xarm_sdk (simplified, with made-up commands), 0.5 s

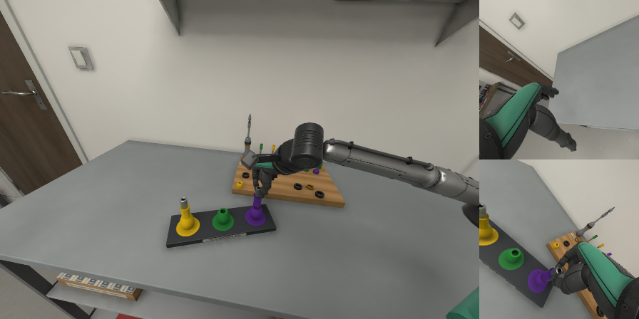R 455 -222 128, 2 1 -100, 100 0 2, 5, tips 15 33 124, 16 60 125, 7 45 62, -10 43 56, -22 41 51. L 507 329 287, 0 0 -100, -100 0 0, 96, tips 15 12 123, 21 -106 124, 4 -106 125, -13 -107 122, -28 -104 102. Base. Head -20 23. Camera 153 -32 438, 80 -32 -51, -35 -94 5
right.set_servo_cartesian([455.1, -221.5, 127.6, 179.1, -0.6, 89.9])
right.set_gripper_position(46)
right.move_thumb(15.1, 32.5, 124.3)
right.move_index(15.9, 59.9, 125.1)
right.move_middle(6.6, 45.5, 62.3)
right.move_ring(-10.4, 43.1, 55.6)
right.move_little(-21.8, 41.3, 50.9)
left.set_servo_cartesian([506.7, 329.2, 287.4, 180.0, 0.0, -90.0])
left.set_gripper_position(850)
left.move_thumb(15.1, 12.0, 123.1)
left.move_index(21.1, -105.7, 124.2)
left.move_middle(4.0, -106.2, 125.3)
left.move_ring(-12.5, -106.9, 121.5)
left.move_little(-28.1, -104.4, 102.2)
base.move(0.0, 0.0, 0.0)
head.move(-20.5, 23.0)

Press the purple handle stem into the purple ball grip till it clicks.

right.set_servo_cartesian([455.2, -222.3, 116.5, 179.0, -0.6, 89.9])
right.set_gripper_position(0)
right.move_thumb(16.8, 43.9, 120.6)
right.move_index(17.0, 50.1, 121.8)
right.move_middle(6.6, 45.5, 62.2)
right.move_ring(-10.7, 43.5, 55.3)
right.move_little(-21.2, 41.0, 51.5)
left.set_servo_cartesian([506.8, 329.2, 287.4, 180.0, 0.0, -90.0])
base.move(-0.1, 0.0, 0.0)
